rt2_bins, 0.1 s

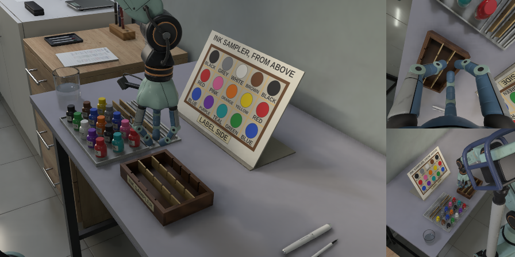R 488 70 845, -4 -4 -100, 87 49 -5, 18, tips 0 -17 147, 15 9 147, -14 8 146. Base. Camera 479 -731 1343, 10 86 -51, 100 -9 4

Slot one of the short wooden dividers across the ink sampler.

0 127 146 128 126 129 128 223 128 128 128 128 128 128 128 128 128 128 128 128
